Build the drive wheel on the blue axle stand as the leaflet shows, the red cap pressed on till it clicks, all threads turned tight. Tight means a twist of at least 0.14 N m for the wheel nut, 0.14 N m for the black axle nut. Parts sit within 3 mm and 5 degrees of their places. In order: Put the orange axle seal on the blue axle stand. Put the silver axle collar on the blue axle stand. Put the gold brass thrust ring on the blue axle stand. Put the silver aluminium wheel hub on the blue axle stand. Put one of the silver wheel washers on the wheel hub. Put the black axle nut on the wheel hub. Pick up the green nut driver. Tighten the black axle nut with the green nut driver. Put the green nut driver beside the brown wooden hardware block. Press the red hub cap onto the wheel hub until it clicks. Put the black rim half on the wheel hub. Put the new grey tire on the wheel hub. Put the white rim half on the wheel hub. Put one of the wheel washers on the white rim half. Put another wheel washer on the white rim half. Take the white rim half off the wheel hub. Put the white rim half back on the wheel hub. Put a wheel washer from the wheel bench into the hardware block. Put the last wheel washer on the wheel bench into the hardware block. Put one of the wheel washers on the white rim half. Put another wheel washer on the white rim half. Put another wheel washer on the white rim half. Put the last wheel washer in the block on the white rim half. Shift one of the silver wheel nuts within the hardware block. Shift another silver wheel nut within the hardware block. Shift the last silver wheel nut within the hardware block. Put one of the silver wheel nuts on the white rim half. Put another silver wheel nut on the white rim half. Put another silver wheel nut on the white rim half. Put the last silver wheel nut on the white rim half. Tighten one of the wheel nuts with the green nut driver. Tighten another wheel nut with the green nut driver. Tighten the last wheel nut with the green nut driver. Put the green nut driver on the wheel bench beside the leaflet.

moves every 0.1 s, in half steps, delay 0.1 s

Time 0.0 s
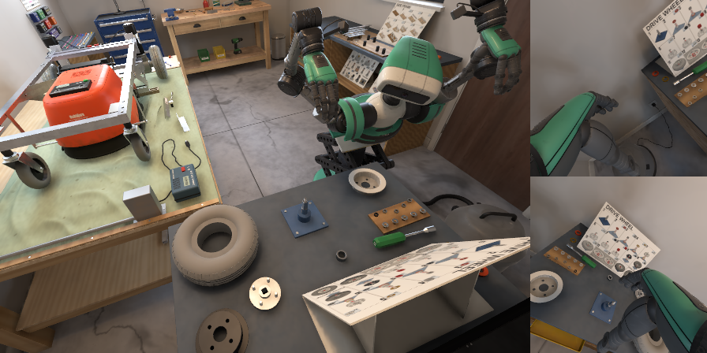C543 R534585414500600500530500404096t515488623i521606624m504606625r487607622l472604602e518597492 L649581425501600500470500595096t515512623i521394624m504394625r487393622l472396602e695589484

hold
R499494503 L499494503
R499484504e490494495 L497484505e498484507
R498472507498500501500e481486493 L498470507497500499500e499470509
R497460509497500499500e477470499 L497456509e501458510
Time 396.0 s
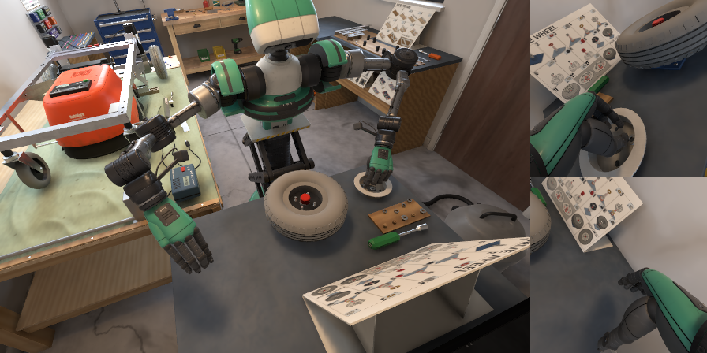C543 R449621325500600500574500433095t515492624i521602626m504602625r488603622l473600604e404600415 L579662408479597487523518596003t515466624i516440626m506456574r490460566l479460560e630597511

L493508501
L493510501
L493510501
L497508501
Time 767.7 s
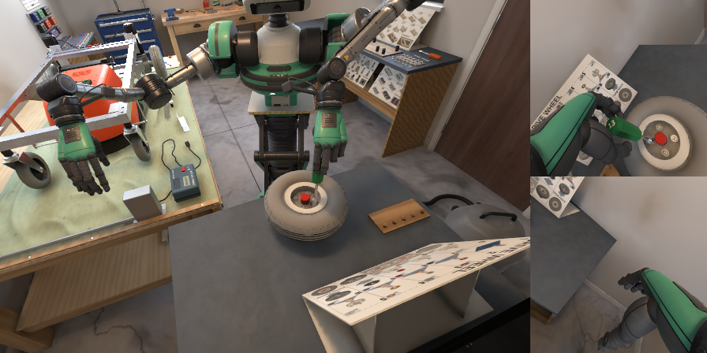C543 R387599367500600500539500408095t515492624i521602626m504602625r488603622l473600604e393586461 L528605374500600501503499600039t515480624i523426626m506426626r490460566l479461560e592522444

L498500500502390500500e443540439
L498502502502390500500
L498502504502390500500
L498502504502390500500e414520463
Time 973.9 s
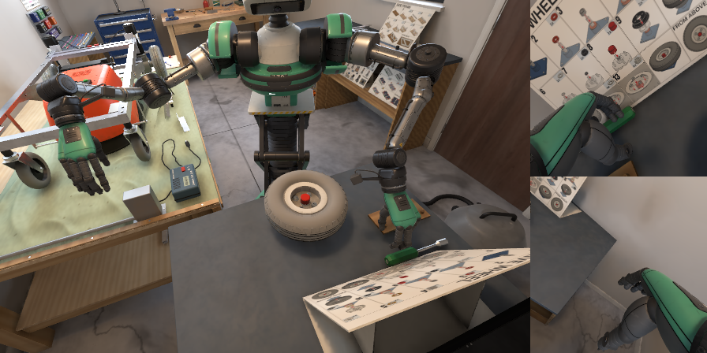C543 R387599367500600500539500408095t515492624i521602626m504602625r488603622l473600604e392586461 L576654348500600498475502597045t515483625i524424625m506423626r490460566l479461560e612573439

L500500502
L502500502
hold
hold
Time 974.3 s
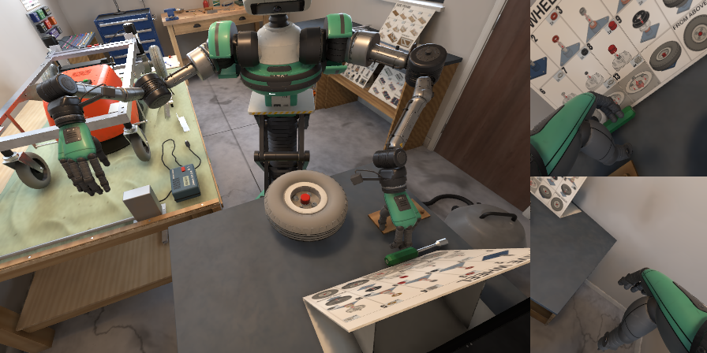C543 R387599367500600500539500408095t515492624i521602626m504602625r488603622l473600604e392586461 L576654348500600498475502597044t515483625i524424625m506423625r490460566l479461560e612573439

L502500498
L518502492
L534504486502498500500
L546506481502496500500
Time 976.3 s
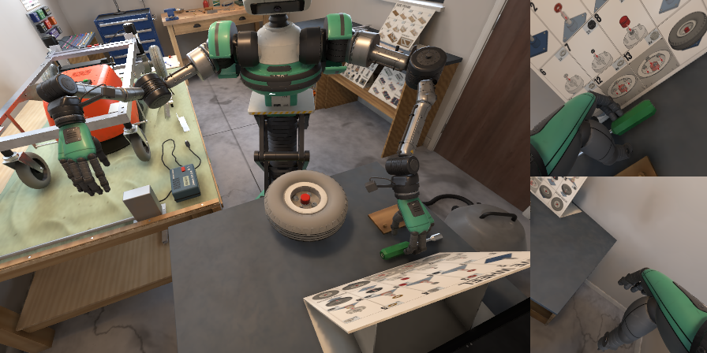C543 R387599367500600500539500408095t515492624i521602626m504602625r488603622l473600604e392586461 L587662349500600498472502596048t515483625i524421626m507420626r490460566l479461560e614575441

L498498510
L500478504m500505499
L500458502i500504500e506478504
L500450500i500499500m500499500
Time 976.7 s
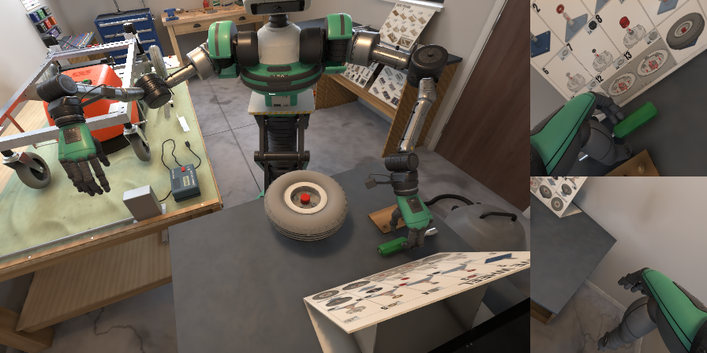C543 R387599366500600500539500408095t515492624i521602626m504602625r488603622l473600604e392586461 L587659351500600499471501596041t515483625i523428625m507427625r490460566l479461560e616575443

L500456500i500496501m500497501
L500474502
L500490500m500498500
hold
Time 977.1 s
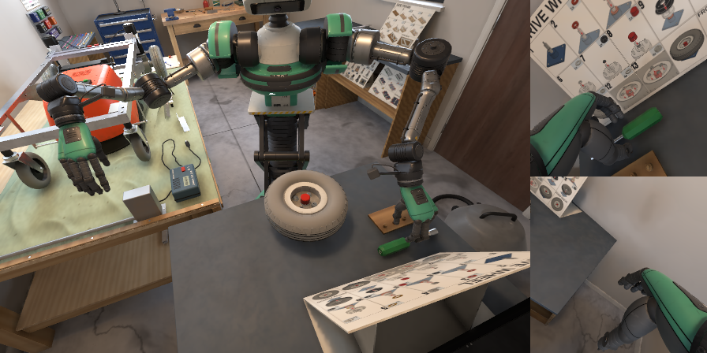C543 R387599367500600500539500408095t515492624i521602626m504602625r488603622l473600604e392586461 L587652351500600500472500596043t515483625i523424626m507424626r490460566l479461560e617571444

hold
hold
hold
L498476506
L496454512
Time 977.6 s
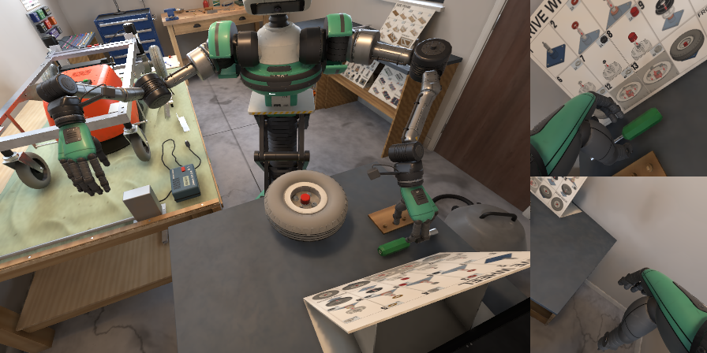C543 R387599367500600500539500408095t515492624i521602626m504602625r488603622l473600604e392586461 L587652351500600500472500596044t515483625i523424626m507424625r490460566l479461560e617571444

L494434520500502500500
L492430528502506500500
L487428542500514500500
L481436558500524500500
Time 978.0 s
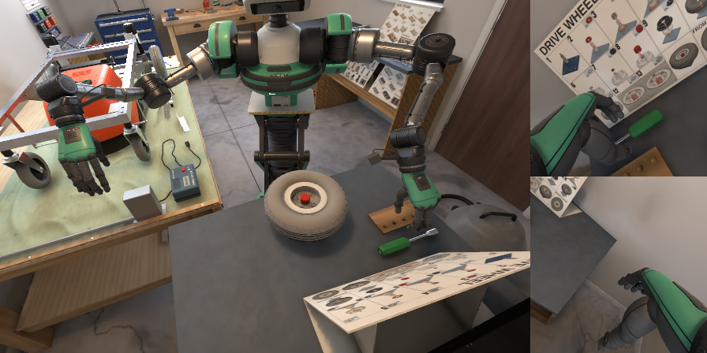C543 R387599367500600500539500408095t515492624i521602626m504602625r488603622l473600604e392586461 L586640355500600500473500596044t515483625i523424626m507424625r490460566l479461560e621568449

L477442568502532500500
L475446574502536500500
L473450576502536500500
L473450576502536500500
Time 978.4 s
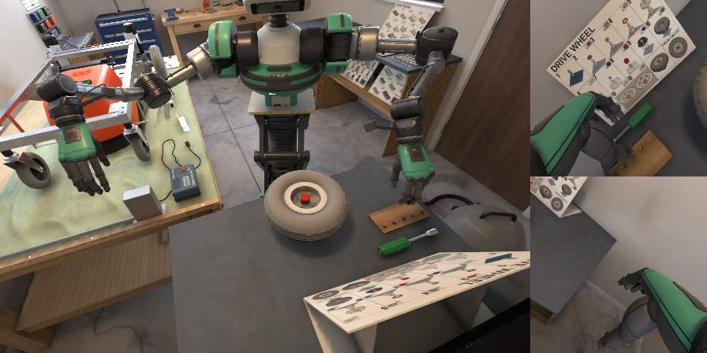C543 R387599367500600500539500408095t515492624i521602626m504602625r488603622l473600604e392586461 L582628368500600500493500600044t515483625i523424626m507424625r490460566l479461560e628566462

L473454574502536500500
L475456568502534500500
L481466554502526500500
L486476536502518500500
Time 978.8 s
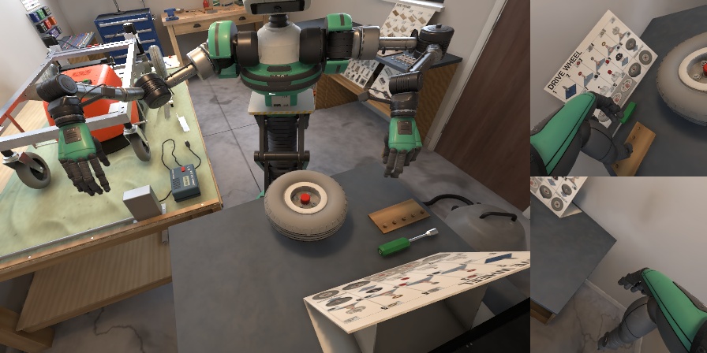C543 R387599367501600500539500408095t515492624i521602626m504602625r488603622l473600604e392586461 L577618384501600500518500598044t515483625i523424626m507424625r490460566l479461560e633568475

L492488518502510500500
L498496506
hold
hold
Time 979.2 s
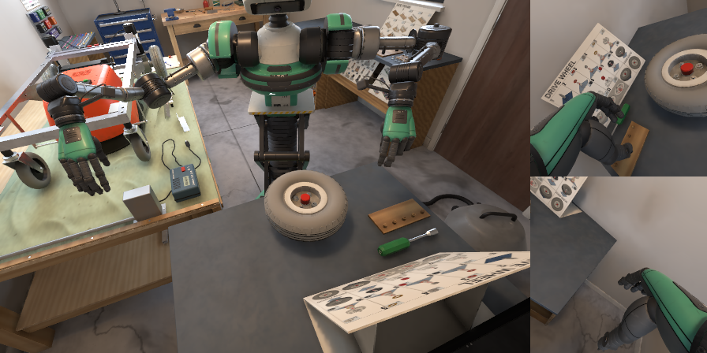C543 R387599367500600500539500408095t515492624i521602626m504602625r488603622l473600604e392586461 L575614389501600501527499596044t515483625i523424626m507424625r490460566l479461560e634568478

hold
hold
hold
hold
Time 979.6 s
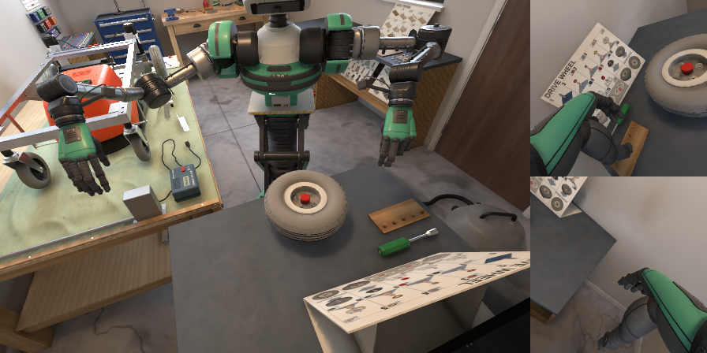C543 R387599367500600500539500408095t515492624i521602626m504602625r488603622l473600604e392586461 L575615389501600501527499596044t515483625i523424626m507424625r490460566l479461560e634568478

hold
hold
hold
hold
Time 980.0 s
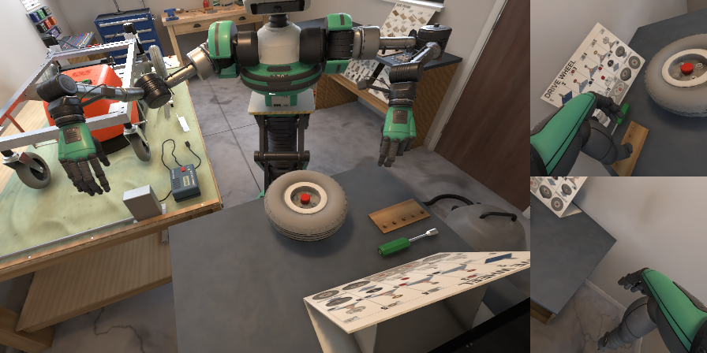C543 R387599367500600500539500408095t515492624i521602626m504602625r488603622l473600604e392586461 L575615389501600501527499596044t515483625i523424626m507424625r490460566l479461560e634568478

done
